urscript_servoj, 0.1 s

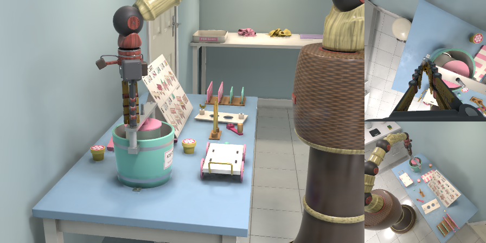R joints -29 65 8 45 0 61 -168, 746 402 243, 0 -1 -100, 30 -95 1, 14. Torso joints 399. Base. Camera 542 1639 662, 4 -94 -33, -100 -5 0
servoj([-0.5136, 1.1431, 0.1346, 0.7909, -0.0067, 1.0683, -2.9315])
rq_move(229)
set_torso([0.399])
set_base([0.000, 0.000, 0.0000])

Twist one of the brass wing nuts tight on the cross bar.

servoj([-0.5142, 1.1444, 0.1331, 0.7887, -0.0069, 1.0727, -2.8961])
rq_move(255)
set_base([0.000, 0.000, 0.0002])
